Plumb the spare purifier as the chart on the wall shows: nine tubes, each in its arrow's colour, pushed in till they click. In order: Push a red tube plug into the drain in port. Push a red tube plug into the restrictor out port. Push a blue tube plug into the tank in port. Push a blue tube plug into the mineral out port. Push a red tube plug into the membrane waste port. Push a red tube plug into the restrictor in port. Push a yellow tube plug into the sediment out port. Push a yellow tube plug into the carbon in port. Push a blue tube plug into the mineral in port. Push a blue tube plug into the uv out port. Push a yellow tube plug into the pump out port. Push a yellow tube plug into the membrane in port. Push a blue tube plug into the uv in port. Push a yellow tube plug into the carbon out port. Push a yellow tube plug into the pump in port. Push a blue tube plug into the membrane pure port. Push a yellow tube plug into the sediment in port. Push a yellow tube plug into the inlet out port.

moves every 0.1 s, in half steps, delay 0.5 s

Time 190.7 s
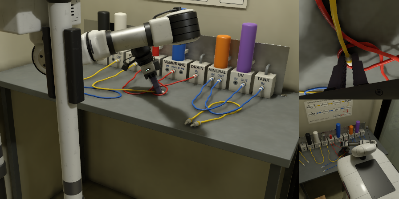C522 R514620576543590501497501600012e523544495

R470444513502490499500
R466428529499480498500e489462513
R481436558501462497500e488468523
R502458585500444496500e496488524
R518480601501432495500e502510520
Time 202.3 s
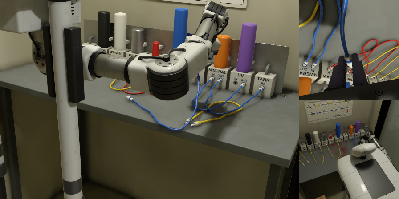C522 R544588550486586548404499473012e512564445

R580562606501554497500e535500605
R558558593501544497500
R540556571501532497500
R522540545502518499500
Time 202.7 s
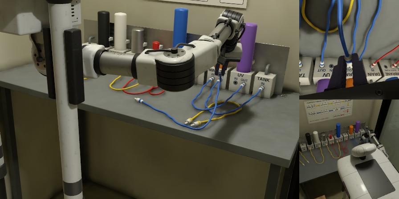C522 R571596561508587549402499518012e518562458

R507530524
R501514509
hold
hold
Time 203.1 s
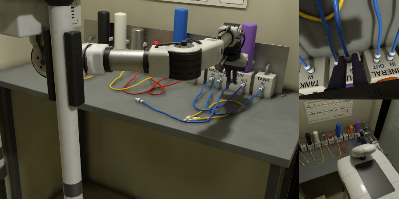C522 R585609579524587543413500548012e524563477

R503500505
R505500509
R504502511
R505500513499500498500
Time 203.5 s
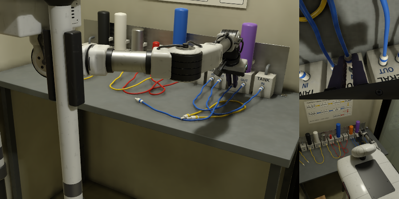C522 R586613582525587543414500551012e525565480

R508500516
R510500517
R513500522
R518502531
R520502533
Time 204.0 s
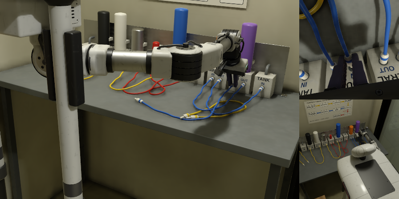C522 R587613584525587543414500551012e525566482

R521502534
R517502529
R514502524
R506500510
